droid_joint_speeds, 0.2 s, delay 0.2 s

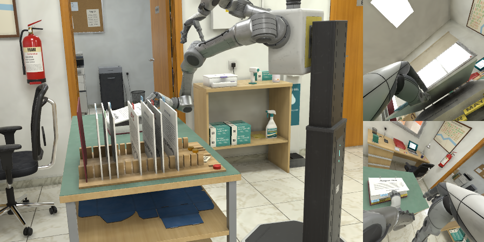R joints 102 32 -61 96 -111 99 -98, 557 75 1283, 0 0 -100, 100 0 0, 104, tips 9 -10 133, 25 112 135, 7 113 135, -11 113 131. L joints 79 8 -129 48 -149 104 -43, 762 243 949, 54 71 -45, -27 -35 -90, 0, tips 16 -38 136, 18 -58 136, 7 -49 68, -11 -47 60. Torso joints 830. Base. Camera -584 1764 1333, 57 -79 -23, -81 -58 -3

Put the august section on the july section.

[0.00, 0.00, 0.00, -0.01, 0.00, 0.00, 0.00, 0.00, 0.000, 0.000, 0.000, 0.000, 0.000, 0.000, 0.000, 0.000, 0.000, 0.000, 0.000, 0.000, 0.04, 0.12, 0.11, 0.10, 0.10, -0.23, -0.04, 0.94, 0.000, 0.012, -0.001, -0.002, -0.021, 0.004, 0.000, 0.002, 0.023, 0.000, 0.010, 0.025, -0.001, 0.000, 0.000, 0.00]
